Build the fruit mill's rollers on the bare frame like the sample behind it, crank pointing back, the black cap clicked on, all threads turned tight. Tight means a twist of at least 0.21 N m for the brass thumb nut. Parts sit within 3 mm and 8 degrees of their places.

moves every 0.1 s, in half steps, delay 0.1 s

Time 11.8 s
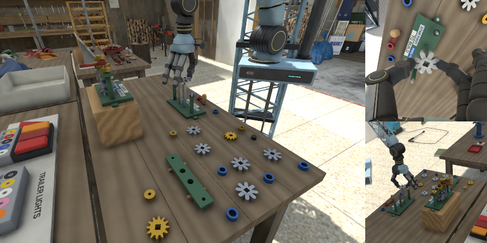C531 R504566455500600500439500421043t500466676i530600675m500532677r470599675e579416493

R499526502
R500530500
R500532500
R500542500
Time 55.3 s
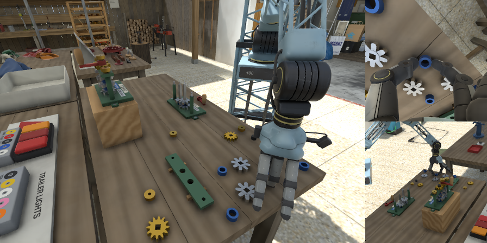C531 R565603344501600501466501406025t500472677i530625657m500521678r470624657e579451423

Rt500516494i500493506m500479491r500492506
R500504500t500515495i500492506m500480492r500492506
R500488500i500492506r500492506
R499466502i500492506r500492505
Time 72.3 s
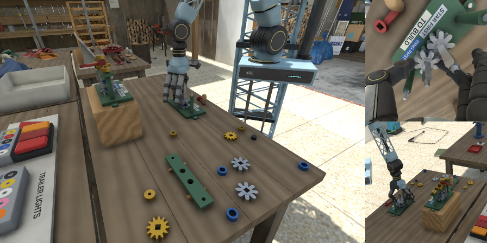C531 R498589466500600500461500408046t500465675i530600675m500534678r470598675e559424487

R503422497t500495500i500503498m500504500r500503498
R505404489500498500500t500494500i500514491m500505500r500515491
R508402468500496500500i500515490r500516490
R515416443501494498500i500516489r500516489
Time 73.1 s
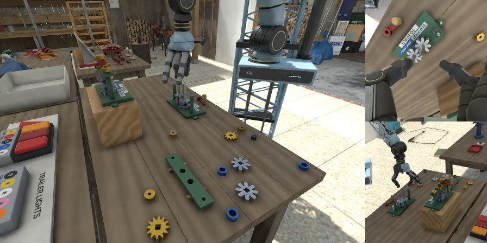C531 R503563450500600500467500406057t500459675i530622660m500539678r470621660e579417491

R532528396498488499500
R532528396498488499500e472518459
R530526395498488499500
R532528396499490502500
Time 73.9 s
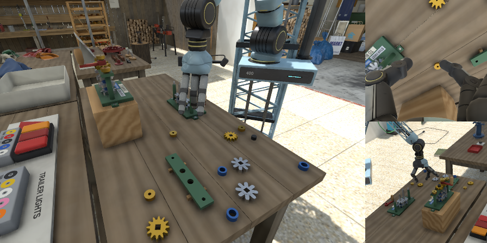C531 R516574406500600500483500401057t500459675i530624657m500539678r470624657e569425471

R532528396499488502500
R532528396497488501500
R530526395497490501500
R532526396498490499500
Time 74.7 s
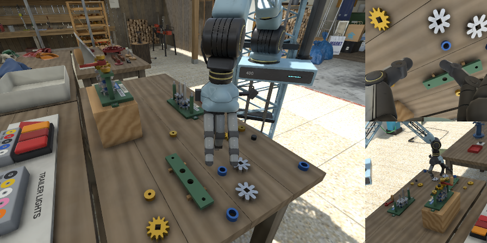C531 R529585363500600501499501400057t500459675i530624657m500539678r470624657e565440443

R516548446
R507546475
R501526494
R499510502498500499500
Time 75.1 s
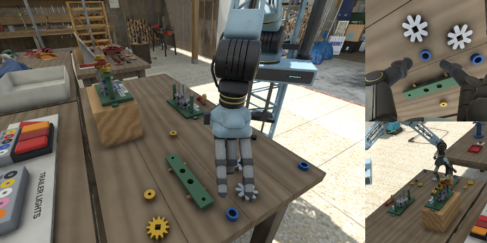C531 R533595350500600501504501400057t500459675i530624657m500539678r470624657e564449432

R499500502
hold
R500502500t500501500m500499500
R501512503t500504500m500496500
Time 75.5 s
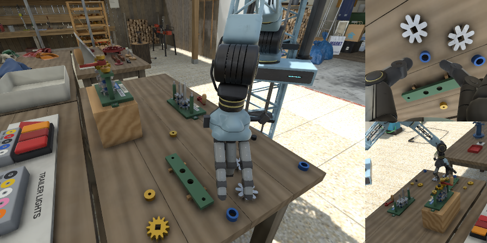C531 R533596350500600500504500400057t500459675i530624657m500539678r470624657e563450432

R500522504
R498528504t500504500m500496500
R499528502t500504500m500496500
R500524500t500504500m500496500
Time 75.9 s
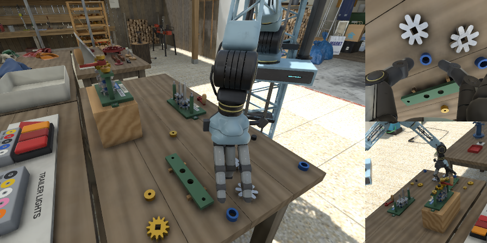C531 R533600351500600500504500400050t500462675i530624657m500536678r470624657e562452430

R500522500t500502500i500500501
R500512500t500506499i500496504m500490498r500496503
Rt500501501i500500501m500499501r500500499
Rt500505499i500498501m500494499r500499501
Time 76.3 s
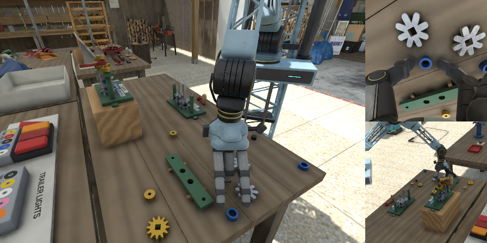C531 R533604351500600500504500400041t500466675i530624658m500530677r470623658e562454429

Rt500500501i500502498m500503501r500503498
Rm500500501
Rt500504501m500497501
hold
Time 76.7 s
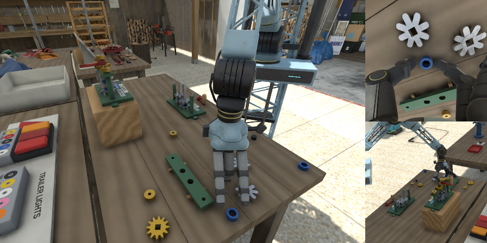C531 R533604351500600501504501400037t500467676i530621660m500528677r470625657e562454429

Rt500505500m500496500
Rt500506500m500495500
Rm500495500
Rt500506499m500496500
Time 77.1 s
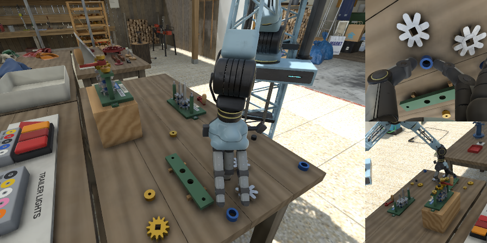C531 R533603351500600501504501400031t500469676i530622660m500523678r470625657e562454429

Rt500506499m500495500
Rt500506499m500495500
Rt500501500m500500501
Rt500505498i500501499m500493497r500499501
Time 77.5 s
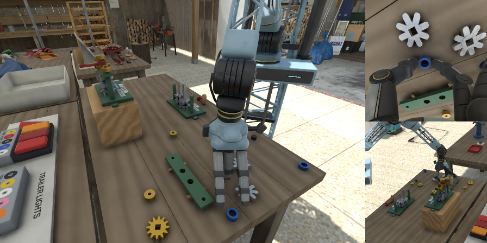C531 R533603351500600501504501400023t500473676i530622659m500519678r470625657e562454429

Rt500511497i500498502m500485494r500495504
R502502501t500515495i500494505m500479491r500491508
R500482500i500492506
R500458504i500492506r500492506
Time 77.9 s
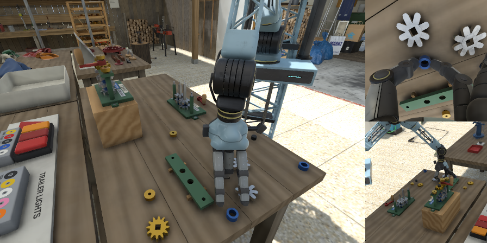C531 R533603351500600501504501400020t500474675i530617663m500518677r470618662e562454429

R490438531498508499500i500494504m500480491r500492506
R484436561498518499500i500498501r500492505
R475446585500524500500r500493505
R474456596500528500500
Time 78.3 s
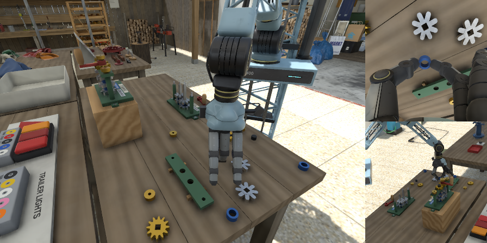C531 R531592359500600499496499400020t500474675i530605672m500518677r470609670e564446437

R472464601503530499500i500504497r500495503
R471464603503530499500r500500499
R471464603501530498500
R473464604500530500500t500514495r500498501
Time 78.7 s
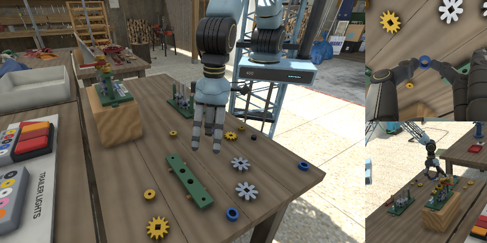C531 R525584380500600500475500403020t500474675i530602674m500518677r470605672e567435450

R471464603502530501500r500493504
R472464601503528499500
R472464601503528499500
R471464603501530498500
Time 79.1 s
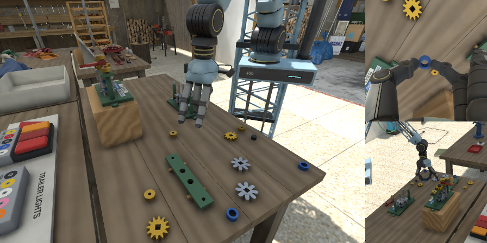C531 R519576401500600499455499411020t500474675i530602674m500518677r470600675e571427464

R474464602500530500500
R472466601502530501500
R471464603503530499500
R472464601503530499500
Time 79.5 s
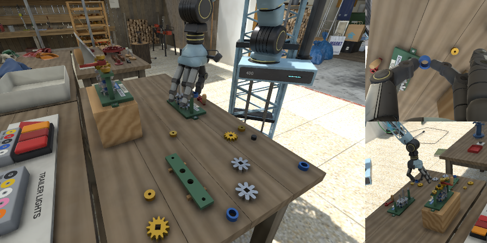C531 R513569423499600499437499422020t500474675i530602674m500518677r470599675e576421477

R471464603503528499500
R472466601502528501500
R473474600500528500500
R474486591500526500500
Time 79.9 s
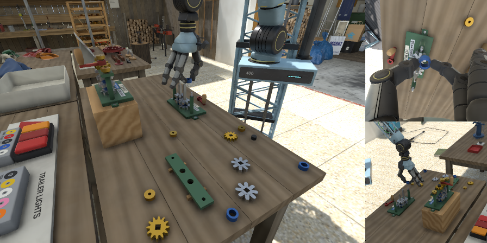C531 R507562444500600499422499437020t500474675i530602674m500518677r470599675e581417487

R482510564503518499500
R490532531503510499500
R499528508
R499512502
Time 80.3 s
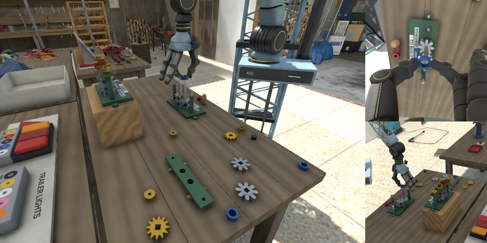C531 R504565455500600500415500447020t500474675i530602674m500518677r470599675e581416491

hold
hold
hold
hold
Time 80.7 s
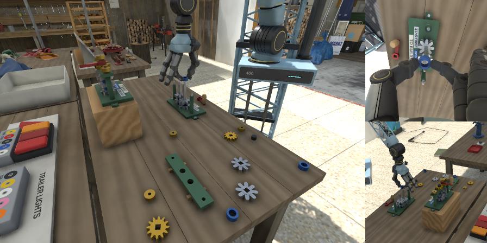C531 R504565455500600500415500447020t500474675i530602674m500518677r470599675e580417490

R498504499
R494512499
R496522500
R497530501
R500534500
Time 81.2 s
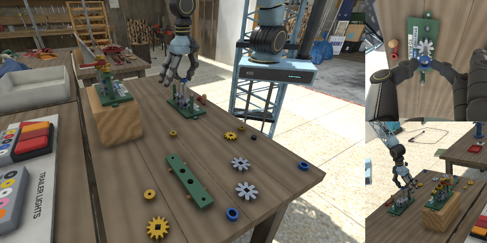C531 R503568455500600500416500447020t500474675i530602674m500518677r470599675e578417489

R500536500
R500550500
R500562500
R500566500
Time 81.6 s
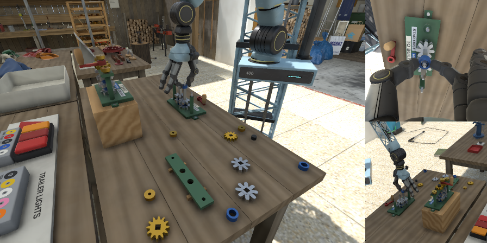C531 R503576455500600500415500447020t500474675i530602674m500518677r470599675e573420485

R500556500
R501542503
R499528502
R500514500
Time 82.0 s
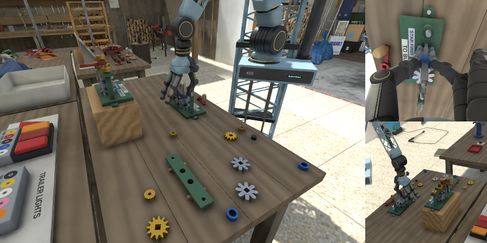C531 R503588455500600500415500447020t500474675i530602674m500518677r470599675e564424480

R500504500
hold
hold
R500500500t500507498i500503498m500489496r500499500
R500502500t500501500i500501500m500499500r500499500
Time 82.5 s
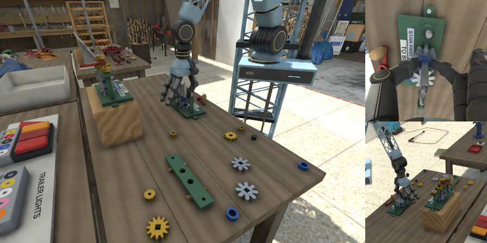C531 R503590455500600500415500447020t500474675i530602674m500518677r470599675e563425479

Rt500499500m500501500r500501500
R500496500i500501499r500501500
R501478498t500499500
R503458493t500499500m500501500r500501499
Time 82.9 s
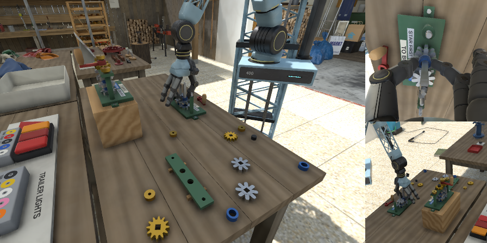C531 R503590455500600500415500447024t500472676i530602674m500520678r470599675e563424479

R514448469500504500500t500495500i500506497m500506500r500506497
R528454442500508500500t500490500i500514491m500512500r500515491
R539476419502510501500t500488500i500514490m500514500r500515490
R542498407500512500500t500488500i500510493m500514500r500512492
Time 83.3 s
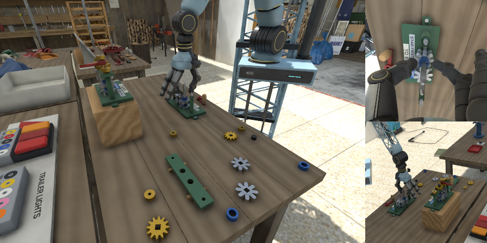C531 R506581449500600500414500449034t500468676i530608670m500525678r470606671e571421481

R544510402501512498500t500490500i500505496m500511500r500511491
R544512402500512500500t500495500i500506495r500509492
R546510402500512500500t500498500r500507494e506510459
R544510402498512499500t500501500i500505496
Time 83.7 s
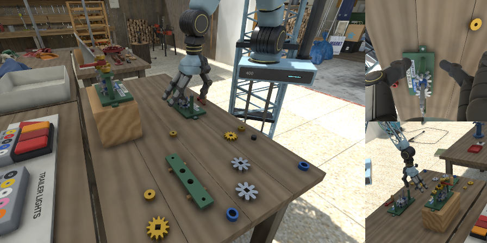C531 R515581430500600501410500457060t500456676i530616665m500540678r470620660e575422472

R544510403498512499500i500505496
R546510402498512499500i500505496
R546510402500512500500i500505495
R542510403497512501500i500504496
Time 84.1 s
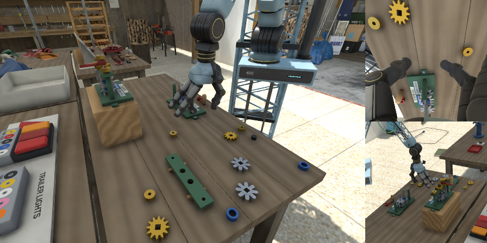C531 R524583410500600501406500465061t500457676i530620661m500541678r470625657e576425462

R544510402497512501500i500504496
R546508402498512499500i500503497
R546508402500512500500
R544510403500512500500
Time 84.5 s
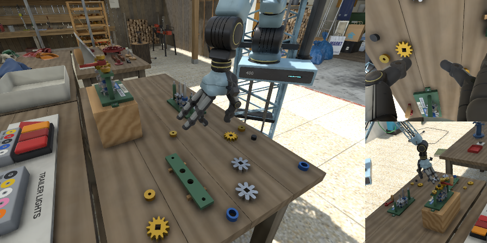C531 R534585389500600500404500473061t500457676i530620661m500541678r470625657e580430451

R545510404498512499500i500503497
R544512403498512499500i500503497
R540520411497510501500i500503497
R536530420497508501500i500503497
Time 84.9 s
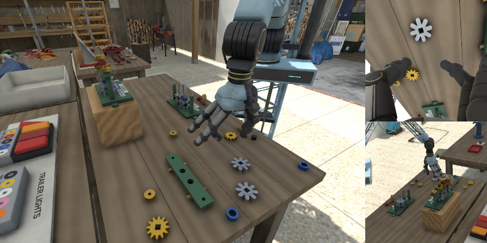C531 R543587369500600501402500482061t500457676i530617663m500541678r470625657e584436439

R523540449498506499500
R511542476i500505496
R502526495i500506495
R500508500
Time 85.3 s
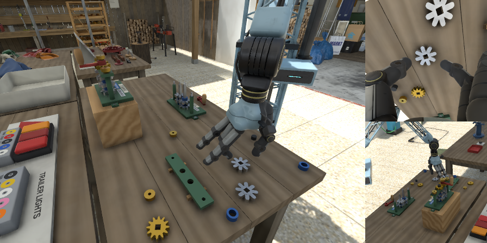C531 R549595358500600501401500487061t500457676i530616665m500541678r470625657e586443429

Ri500505496
Ri500505496
R499502502i500505496
R500512504i500503497
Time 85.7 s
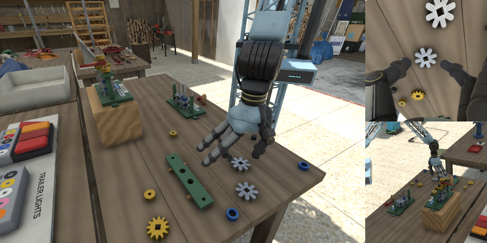C531 R549596357500600500401500486061t500457676i530622660m500541678r470625657e586443429

R501524507
R502530505
R502528501
R500524500
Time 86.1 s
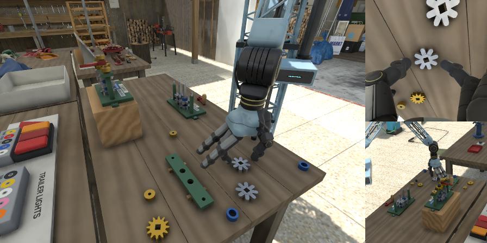C531 R549600358500600500401500486061t500457676i530624657m500541678r470625657e585445427

R500522500
R500512500
R500504500
hold
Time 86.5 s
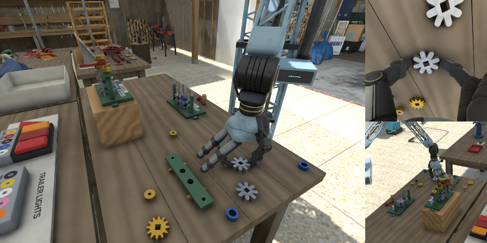C531 R549604358500600500401500487061t500457676i530624657m500541677r470625657e584447425

Rm500500501
Rt500502500m500499501
Rt500505500m500496501
Rm500495500
Rt500505500
Rt500505500m500495500
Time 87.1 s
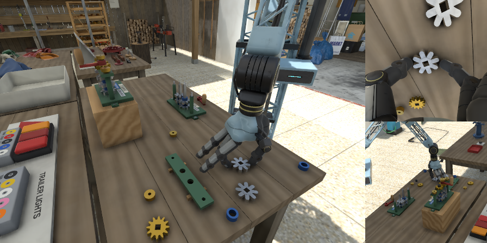C531 R549604358500600500401500487056t500459676i530624657m500539678r470625657e584447425

Rt500505500m500495500
Rt500505500
Rt500505500m500495500
Rt500505500
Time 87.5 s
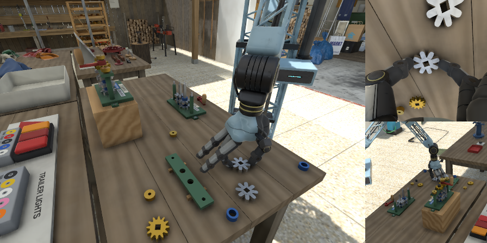C531 R549604358501600500401501486049t500463676i530624657m500535678r470625657e584447425

Rt500505500m500496500
Rt500501500m500499500
Rt500506498i500497503m500491498r500497503
Rt500512497i500493506m500482496r500493506
Rt500516496i500493506m500478494r500493506
R500500500i500492506r500492506
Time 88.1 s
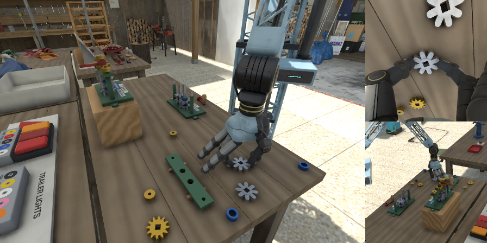C531 R549604358501600500401501487044t500465676i530620661m500532677r470620661e584447425

R500482500t500516496i500492506m500479494r500492506
R498458505i500492506r500492506
R487438529i500492505r500492505
R475436557i500492505r500492505
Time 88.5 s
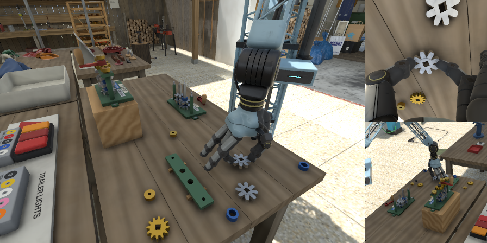C531 R548598359500600500401500486043t500466676i530611668m500531677r470611668e585445428

R462446579i500493504r500493504
R457456590i500492504r500493504
R456462597502502501500
R456464597i500494503r500495502
